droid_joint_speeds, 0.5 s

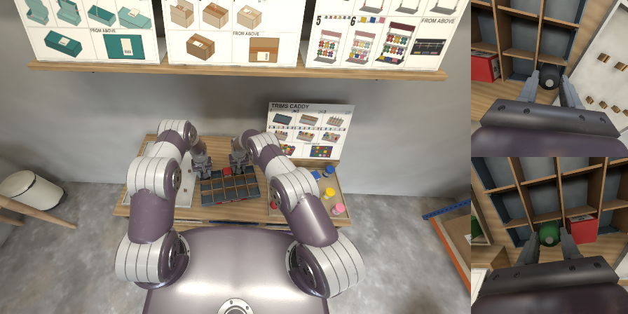R joints -23 78 11 54 0 36 11, 529 9 892, 1 0 -100, -21 98 0, 42. L joints 0 60 31 66 -1 22 14, 492 189 891, -1 1 -100, -21 98 1, 41. Torso joints 891. Base. Camera 16 4 1755, 56 2 -82, 4 -100 0

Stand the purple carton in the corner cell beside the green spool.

[0.00, 0.02, -0.01, -0.02, 0.00, 0.01, 0.00, 0.40, 0.00, 0.01, 0.00, -0.01, 0.01, 0.01, 0.00, 0.40, 0.000, 0.000, 0.000, 0.000]
